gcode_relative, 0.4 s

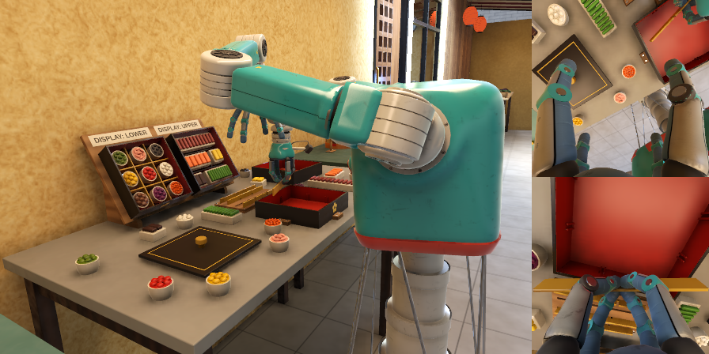R 421 -251 873, 1 -1 -100, 66 75 0, 3, tips 0 -8 122, 8 0 121, 0 9 121, -9 0 121. L 417 -40 1052, 0 0 -100, 0 -100 0, 126, tips 0 73 123, 73 0 123, 0 -73 123, -73 0 123. Base. Camera 12 892 1188, 37 -90 -24, -93 -37 -4

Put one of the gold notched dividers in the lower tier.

T1 G91 G1 X-32.1 Y11.6 Z-13.5 A0.2 B0.1 C3.8 S0.5
